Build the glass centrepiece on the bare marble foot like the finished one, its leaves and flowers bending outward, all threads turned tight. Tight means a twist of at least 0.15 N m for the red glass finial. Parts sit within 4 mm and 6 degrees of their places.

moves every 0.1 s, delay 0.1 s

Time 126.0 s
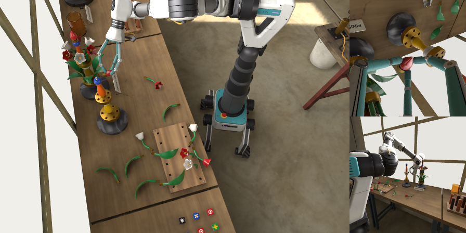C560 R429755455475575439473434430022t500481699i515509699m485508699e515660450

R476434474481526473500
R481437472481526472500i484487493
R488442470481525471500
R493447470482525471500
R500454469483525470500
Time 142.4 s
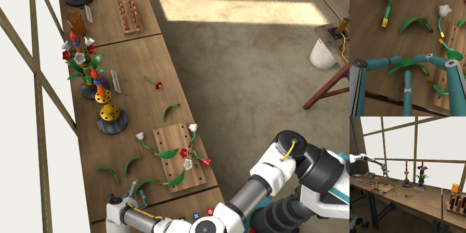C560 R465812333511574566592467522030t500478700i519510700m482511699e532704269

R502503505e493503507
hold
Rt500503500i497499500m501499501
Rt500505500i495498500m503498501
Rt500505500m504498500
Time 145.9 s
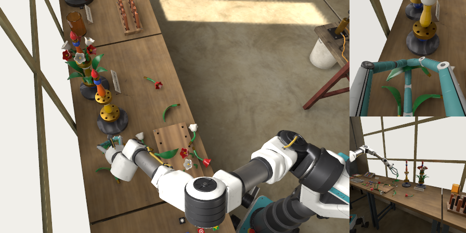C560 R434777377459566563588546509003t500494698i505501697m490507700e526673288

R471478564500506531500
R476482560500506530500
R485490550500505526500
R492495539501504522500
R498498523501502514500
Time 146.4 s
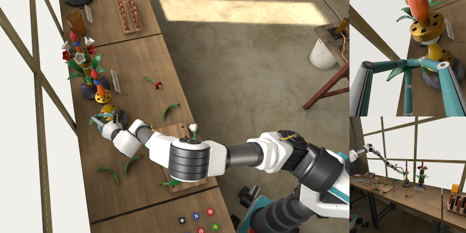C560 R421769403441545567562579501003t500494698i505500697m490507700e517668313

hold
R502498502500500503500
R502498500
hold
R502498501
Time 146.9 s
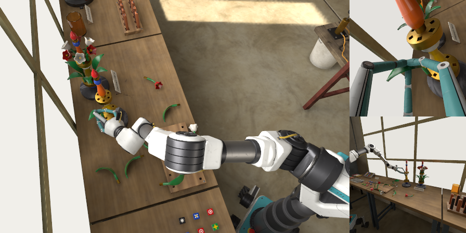C560 R421768407438539568554584501003t500494698i505500697m490507700e515670318

R506499504500496500500
R509500507500492500500
R512503509500490500500
R511505508500491500500
R507504504500494500500t500516493m524483488
hold
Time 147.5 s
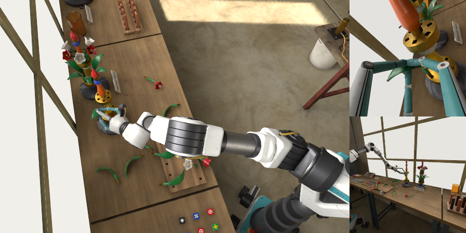C560 R423769409432539562554584506003t500494698i505500697m490507700e515666329

hold
hold
R502498500500500499500
hold
R502499499
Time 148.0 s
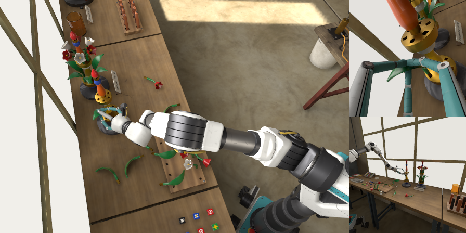C560 R423770409431540560554584507003t500494698i505501697m490507700e515665332

R502501499
R502504500
R502504500
hold
R502500500
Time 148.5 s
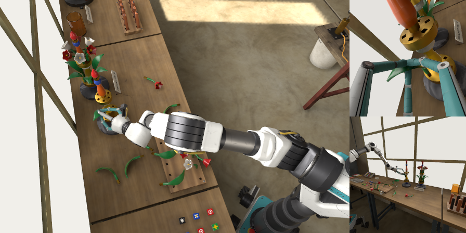C560 R423772409431540560555583507003t500494698i505501697m490507700e515666331

hold
hold
R501498500
Re498503508
R501501500
R501504500500500499500
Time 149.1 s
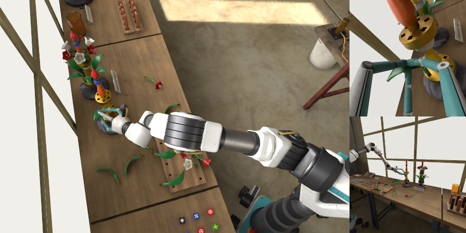C560 R423772409431540560555583507003t500494698i505501697m490507700e515666332

R501506500
R501506500
R501503500
Rt500512495i485493493m518486491
Rt500504499i495497498m506495498
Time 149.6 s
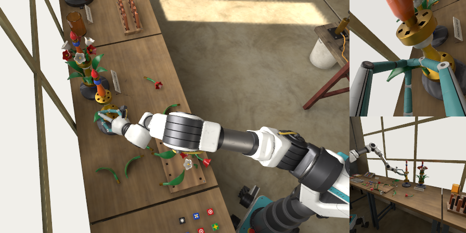C560 R423775409431541560556583507003t500494698i505501697m490507700e514668333

Rt500499500i501500500m499500500
Rt500499500i501501500m499501500
Rt500498500i502501500m499501500
Rt500498500i502501500m499501500
Rt500494500i506504500m496502499
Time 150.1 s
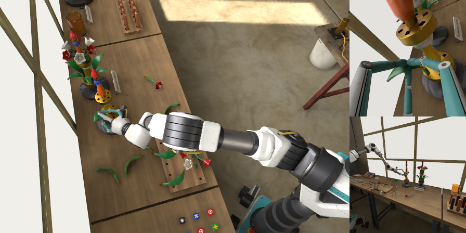C560 R423775409431541560555583507008t500491698i507502698m487509700e514668333

Rt500491501i509507501m494503499
Rt500491501i509507501m495502499
hold
Ri503502501m500499500
hold
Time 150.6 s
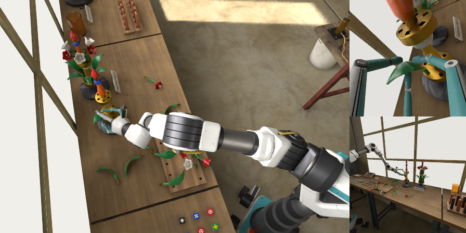C560 R423775409431541560555583507028t500481699i518509699m482511699e514668333

Rt500499500
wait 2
R510493493
R520489486500499499500
R530486482503499496500
R538488486507498490500t500499500i501501500m499500500
R547497500512497482500e507493475
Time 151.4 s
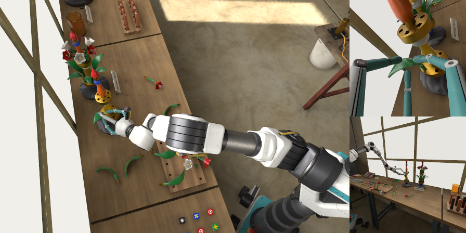C560 R428773405431541560556582508028t500480699i518510699m482510699e516664329

R556508514515496475500
R563519525516495470500
R568526528516493468500
R569530526515492467500
R569532524514491467500e489520501
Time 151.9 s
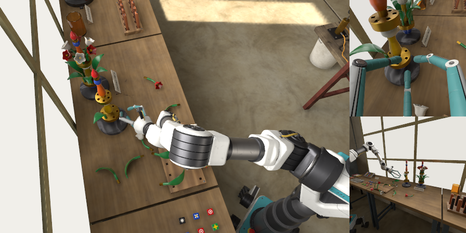C560 R451777410443551565579554527030t500479699i519511699m481510699e518663320

R569534523512490466500e488522505
R568537521510488465500e486524509
R566538518509487465500e486526510
R561539515507486466500e485529512
R550536513505487468500e487528514
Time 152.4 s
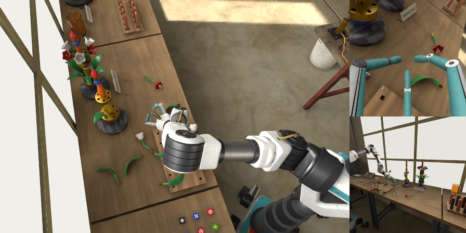C560 R484795421462564567587499549030t500479699i519511699m481510699e513672320

R538531511503488472500e489524515
R522520508502492481500e493515514
R511509504e496507509
R504502501500499497500
hold
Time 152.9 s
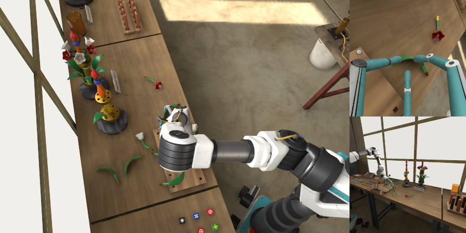C560 R497806424474571566575472560030t500479699i519511699m481510699e509680324

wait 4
R501499499
hold
hold
hold
R500505507
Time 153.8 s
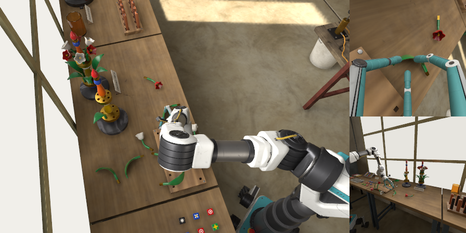C560 R497806424475571566575472560030t500479699i519511699m481510699e509680324

R497511513
R495516518
R494517519
R495516517
R497513514
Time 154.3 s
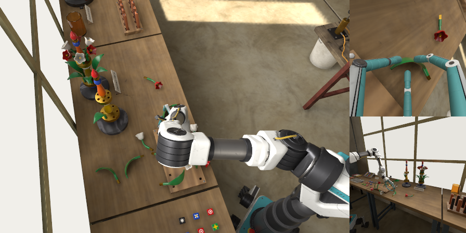C560 R495811429475571566575471560030t500479699i519511699m481510699e507685329

R499508509
hold
R501500501
Rt500502500i497499500m502499500
Rt500504500i496498500m504498500
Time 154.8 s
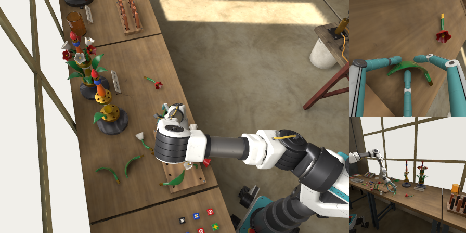C560 R494815432475571566575472560030t500479699i519511699m481510699e506689333

Ri496498500m504498500
Rt500504500i496497500m504498500
Rt500504500i496498500m504498500
Rt500504500i496498500m504498500
Rt500504500i496498500m504498500
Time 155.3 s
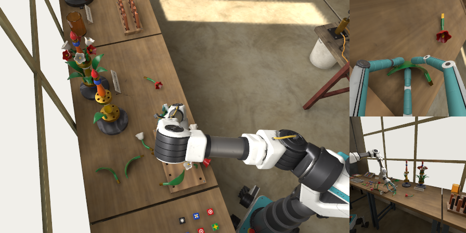C560 R494815432475571566575472560016t500485699i513507699m487507699e506689333

Rt500504500i496498500m504498500
Rt500499500i499500500m500500501
Rt500506498i491495496m509495496
Rt500512495i483490492m518489491
Rt500518493i476487489m524486488
Ri479491491m524486489
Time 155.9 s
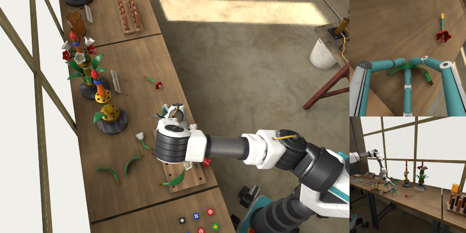C560 R494815432475571566575472560008t500489698i508503698m490506699e506689333

Ri482496493m524485489
Ri482497493m524484488
Ri481498493m524483488
Rm523482488
hold
R502497500i480500493m522482489
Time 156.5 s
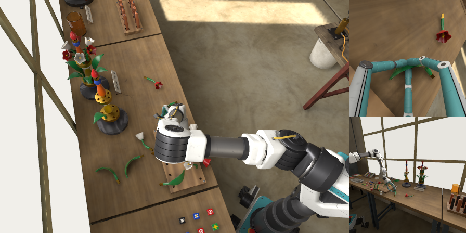C560 R494815432475571566575472560004t500492697i506500697m491507699e506689333

R502488500
R500478500500499501500
R495468499498498506500t500511496i480501493m522482489
R488462499496496512500t500508497i484503495m520485490
R474459498493494518500t500506498i490495495m518491492
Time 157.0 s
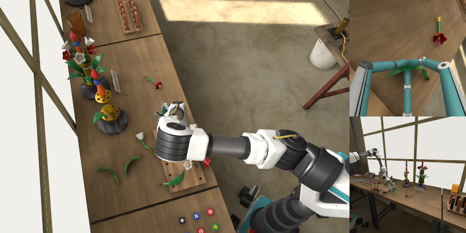C560 R493810432473571565575473560004t500493697i504502697m488506700e508683333

R462459497491493522500t500507498i489493495m521491492
R452458493489491524500t500509497i487492494m523489490
R449458489487490526500t500512496i484492492m525487489e519466541
R449457485484489527500t500513495i482492491m525486488e521469545
R451458483481488527500
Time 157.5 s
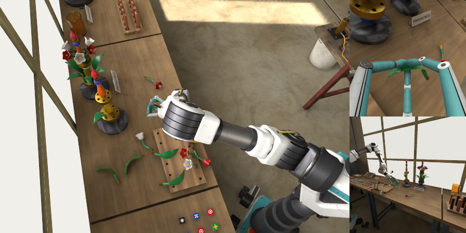C560 R477794430449567553573501569004t500493697i504501697m488506700e514667343

R452458480479487526500t500512495
R454459478477486525500e511495534
R458462476474485523500e501508523
R464467476472483520500e493519518
R471474477471482517500e492526524
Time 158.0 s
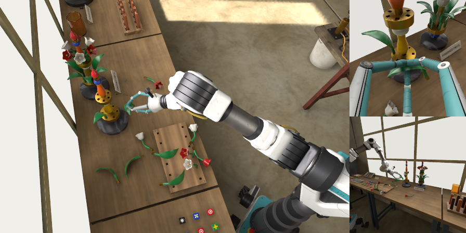C560 R452774419416551519548551572003t500493697i504501697m488506700e521659358

R479482481471481514500e491532530
R485492490473483510500e490540534
R489501499478485507500e492542535
R493504502486490504500
R498503502t500509497i486494494m521488491
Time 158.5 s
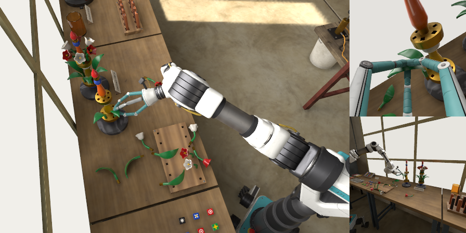C560 R441767409408534479519583553003t500493697i504501697m488506700e518671369

Rt500506498i490496496m518490493
hold
hold
Ri489496495m517490492
hold
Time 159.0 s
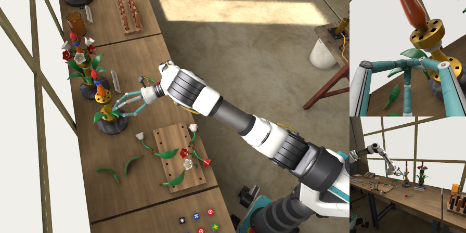C560 R440768409409531473515586548004t500493697i505501697m488506700e518674372

R500499501502499500500
R498499504507495499500
R497500506511492499500
R496501507512491499500
R497502505510493499500
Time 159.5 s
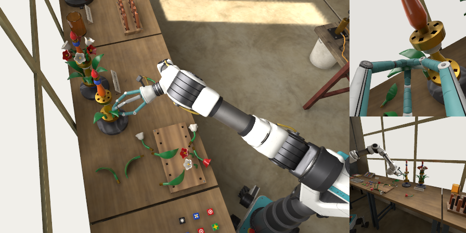C560 R439768410410533471513583554004t500493697i505501697m488506700e517675372

R499501503
R501500501
hold
hold
hold
R502499500500500501500
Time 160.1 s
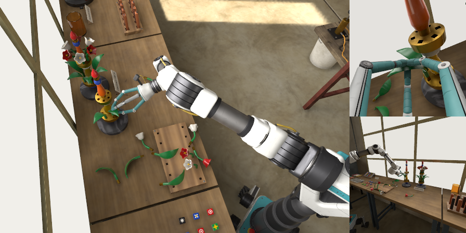C560 R438769412412537469511578562004t500493697i505501697m488506700e517677372

R502501499
R502503500
R501504499
R501504500
Rt500509496i487495494m519488491
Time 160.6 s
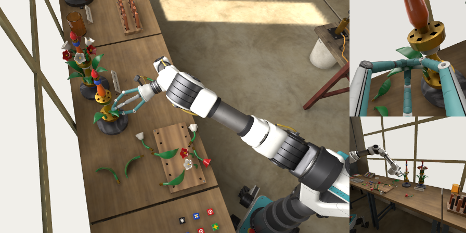C560 R439770412412536469510578562004t500493697i505501697m488506700e517678373

Rt500511495i485493493m521487490
R502499499t500513495i482492492m524485489
hold
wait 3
R502501500
R501504500
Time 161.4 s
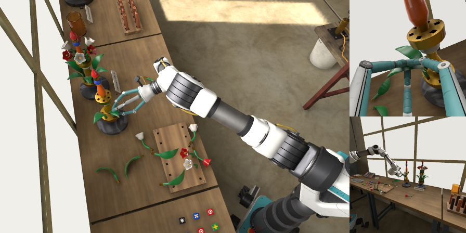C560 R439772412412536469510578562003t500493697i505500697m488506700e516679373

R501506499500501500500
R501506499500502500500
R499503495501509500500
R496501491501516500500
R492498486500522500500
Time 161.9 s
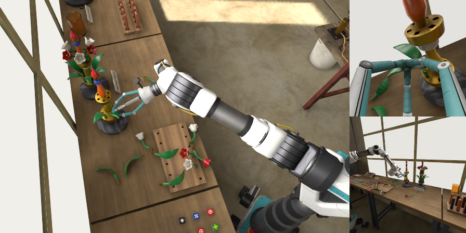C560 R438774412411536472512578562003t500493697i504500697m488506699e516679373

R490498484500525500500t500507498i490496496m517490493
R489499485500527500500
R488499486500527500500e502481479
R487499488500528500500
R486498489500528500500t500509497i488496495
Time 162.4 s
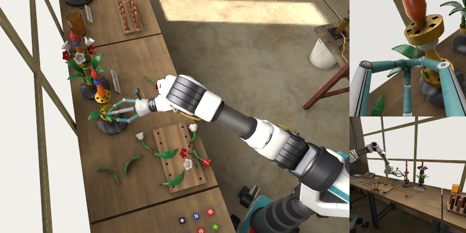C560 R433774408407536505533577554004t500492697i505500697m488506700e517668362

R485498491500528500500t500508497i489496495m516490493
R485498492500527500500
R484498494500527500500t500509496i487494494m519488491
R484498495500528500500t500511496i485493493m521487490
R483498497500528500500t500513495i482492492m523485489e488520446
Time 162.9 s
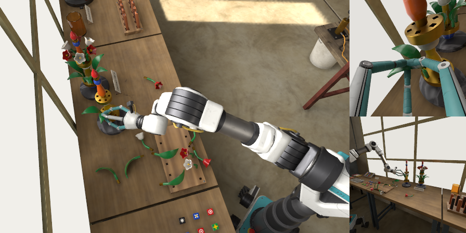C560 R427774407416536541552577537004t500493697i505500697m488506700e516665348

R484498498500528500500e488528441
R486498500500525500500
R489499500500521501500
R493499500500513501500
Rt500510496i487494494m518489492
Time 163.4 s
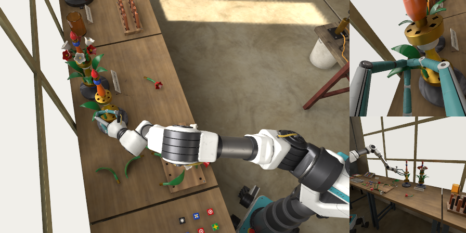C560 R421774408436537568562577517003t500493697i504500697m488506699e512674323

Rt500503499i495498498m506496498
Rt500499500i500501500m499500500
Rt500499500i501501500m499501500
Rt500498500i502501500m499501500
Rt500498500i502501500m499501500
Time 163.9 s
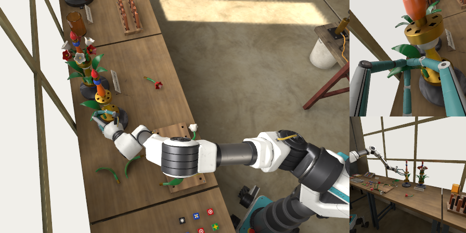C560 R420774408442536573562577512007t500491697i506501697m486507700e512677318

Rt500493501i506504501m496503500
R502498500t500491502i509507502
Ri509507502
Rt500496501i506505501
hold
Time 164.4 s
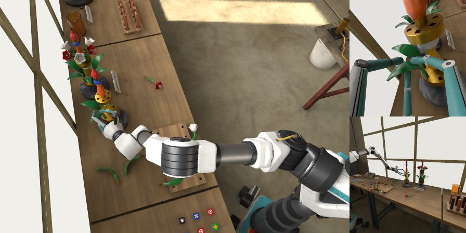C560 R420774408441536573562577512023t500482699i515507699m482510700e512677318

Rt500499501
hold
Rt500499500i500501500
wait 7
R509493492
R517489483
R525485475e511484482
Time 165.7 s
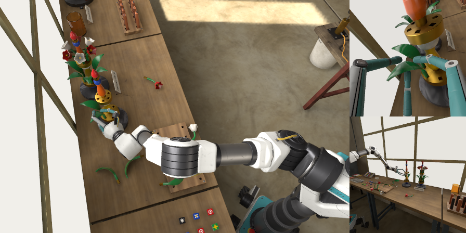C560 R420774408441536573562577512028t500480699i517510699m482510700e512677317

R532484474t500499500i501501500m499501499e513480483
R545486480500498496500e516472492
R557490487501494491500e518464503
R565493495503488483500e520456521
R567496499504481476500
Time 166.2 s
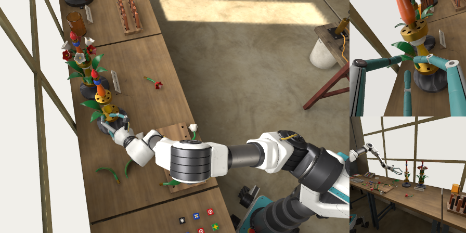C560 R435769398441538571565575514030t500479699i518511699m481511699e519665312

R564500503505476471500
R560502503505473471500
R555504503505471472500
R552506502506469474500
R549508502506466477500e519480548
